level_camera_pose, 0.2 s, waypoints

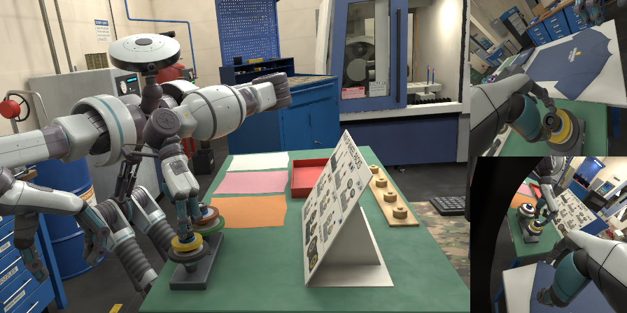R -329 321 581, 0 100 -1, 80 1 60, 58, tips 21 18 154, 30 97 155, 6 97 155. L -165 400 832, -1 100 0, -53 -1 85, 11, tips 6 -34 153, 38 -76 155, 9 -56 87. Base. Camera 546, -3 28 96, 99 11 0
R418580395500600499580501560058t500500500i500500500m500500500 L459600458499600500447499585011t500500500i500500500m500500500 B500500500

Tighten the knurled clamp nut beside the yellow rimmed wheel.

R418580395500600499580501560059 L459600458499600500447500585000t499492500i501507498m500500499
